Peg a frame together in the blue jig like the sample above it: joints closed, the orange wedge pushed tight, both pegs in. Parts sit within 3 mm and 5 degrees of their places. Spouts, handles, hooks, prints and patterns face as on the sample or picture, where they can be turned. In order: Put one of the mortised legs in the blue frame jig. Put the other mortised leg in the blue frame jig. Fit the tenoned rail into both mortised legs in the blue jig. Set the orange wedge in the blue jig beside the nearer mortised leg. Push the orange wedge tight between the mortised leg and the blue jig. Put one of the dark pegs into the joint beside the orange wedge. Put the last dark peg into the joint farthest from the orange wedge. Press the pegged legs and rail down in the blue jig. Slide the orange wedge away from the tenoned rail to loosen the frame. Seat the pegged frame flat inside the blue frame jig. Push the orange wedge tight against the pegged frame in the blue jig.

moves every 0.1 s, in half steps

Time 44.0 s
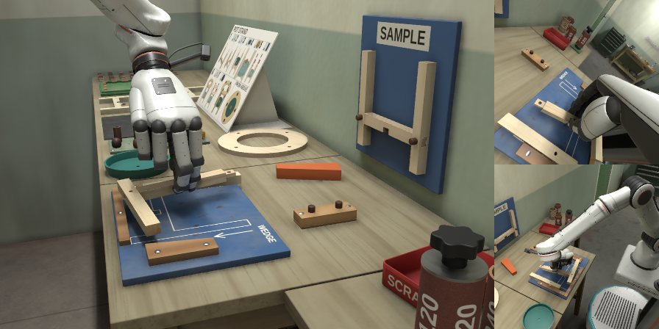C519 R472577455500600500538500408005t523548676i533573677m510575677r486558583l470558575e415460404

R499492482500444498500
R499494482500442500500r499502498l500501498
R499496482500442500500
R497496481500442500500
R497496481500442498500r500502499
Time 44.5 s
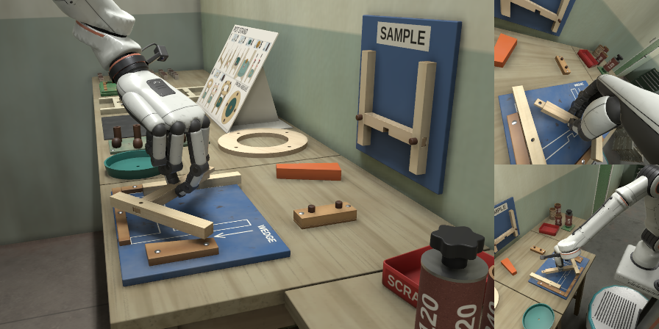C519 R472576450500600500584500446005t523548676i533573677m510575677r486560580l469560572e407449391

R499494482500444498500
R500496480500444500500
R499496482502444500500
R499496482502446500500
R499502486500458500500
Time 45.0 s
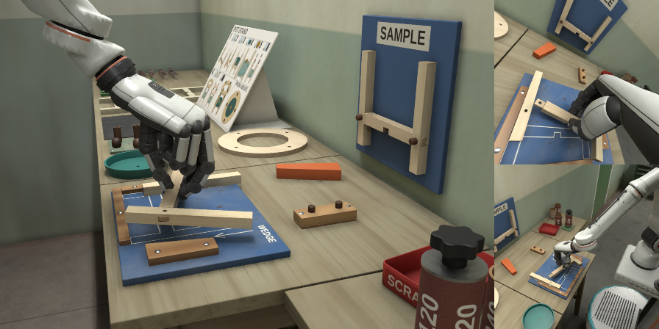C519 R472576446500600500600500495005t523548676i533573677m510575677r486561580l469560572e402442377

R500512490500472500500
R499510494500486498500
R501502496502496498500
hold
hold
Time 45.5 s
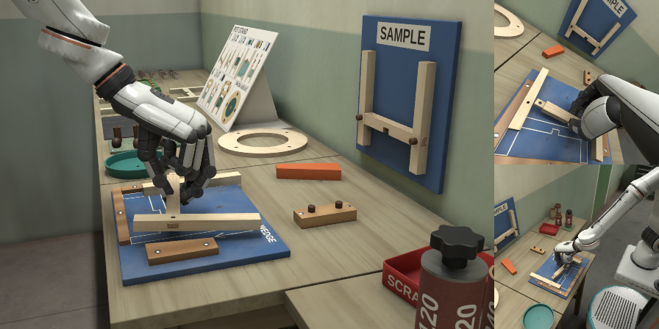C519 R472578445500600501600500505005t523548676i533573677m510575677r486561580l469560572e402441374

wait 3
R501498496
hold
hold
R500498498
hold
R500504498
R499518496498502500500
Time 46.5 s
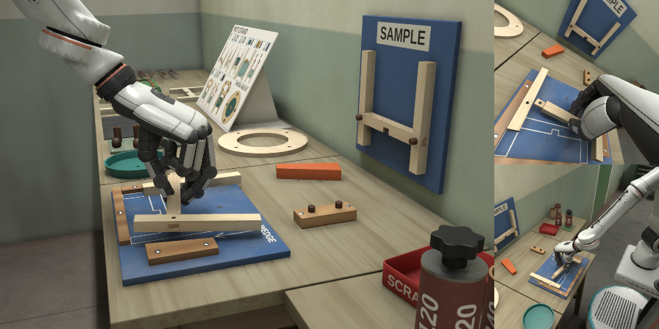C519 R472578445500600501600500505005t523548676i533573677m510575677r486561580l469560572e402442374

R499528496i497487495m497485492
R498526498500502500500
R498518498
hold
hold
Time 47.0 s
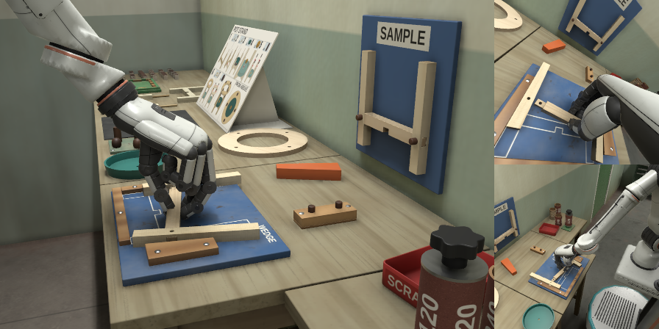C519 R472584445500600500600500503005t522547676i533573677m508575677r486561580l469560572e404443379

R500500498
hold
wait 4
R499502504
R500502510500498500500
R498502510500496500500
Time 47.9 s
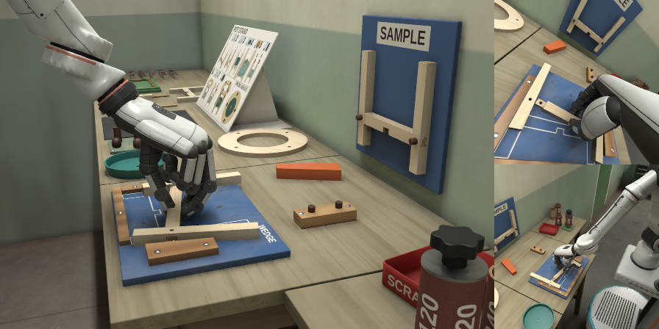C519 R472584446500600500600500504005t522547676i533573677m508574677r486561580l469560572e404443379

R495502503500496500500
R494502499500494500500
R494502499500492500500
R500502502500490500500
R505502507500486500500
